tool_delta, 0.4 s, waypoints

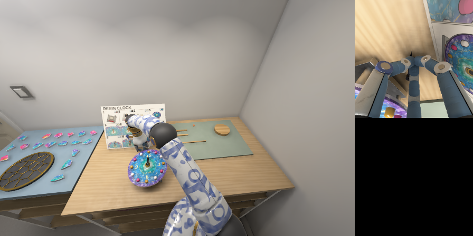R -226 685 484, 11 99 -9, 71 -2 70, 0, tips 0 -6 146, 6 5 147, -6 5 147. Base. Camera 704, 0 64 77, 100 0 0

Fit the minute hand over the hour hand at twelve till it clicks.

R513484498500507492501t500503498i494496496m507495496 B500500500
